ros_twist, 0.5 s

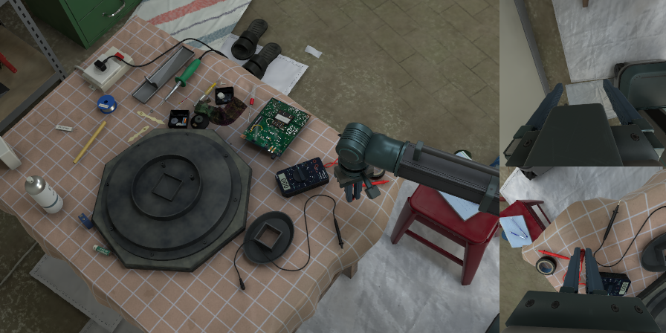R 707 -9 66, -1 2 -100, 51 86 1, 9. L 384 532 66, 0 0 -100, 0 -100 0, 80. Camera 347 537 1384, 40 -30 -86, -76 -64 -13

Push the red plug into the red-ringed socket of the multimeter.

right_twist: {linear: {x: 0.159, y: -0.005, z: -0.001}, angular: {x: -0.01, y: 0.04, z: -1.71}}
right_gripper: {position: 0.000}
left_twist: {linear: {x: 0.000, y: 0.000, z: 0.000}, angular: {x: 0.00, y: 0.00, z: 0.00}}
left_gripper: {position: 0.080}
